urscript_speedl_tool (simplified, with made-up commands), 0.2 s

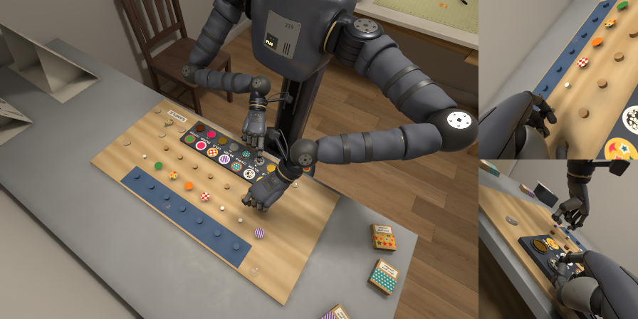R 66 749 529, -5 94 -34, -14 -35 -93, 0, tips 33 78 94, 29 104 123, 5 41 64, -10 37 58, -22 37 55. L 67 713 317, 0 100 1, 87 0 50, 20, tips 17 -22 106, 17 -72 108, 6 -43 74, -9 -40 66, -21 -39 59. Base. Camera 1582, 0 84 54, 100 -1 0

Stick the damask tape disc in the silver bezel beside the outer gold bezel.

right: speedl(in_tool([0.001, -0.017, 0.045, 0.00, 0.00, 0.00]), a=5)
right: rq_move(255)
right: set_thumb([0.000, 0.000, 0.000])
right: set_index([0.003, 0.015, -0.004])
right: set_middle([0.000, 0.000, 0.000])
right: set_ring([0.000, 0.000, 0.000])
right: set_little([0.000, 0.000, 0.000])
left: speedl(in_tool([-0.186, -0.121, 0.015, -0.02, -0.02, -0.99]), a=5)
left: rq_move(201)
left: set_thumb([0.000, 0.000, 0.000])
left: set_index([0.000, 0.000, 0.000])
left: set_middle([0.000, 0.000, 0.000])
left: set_ring([0.000, 0.000, 0.000])
left: set_little([0.000, 0.000, 0.000])
set_base([0.000, 0.000, 0.00])
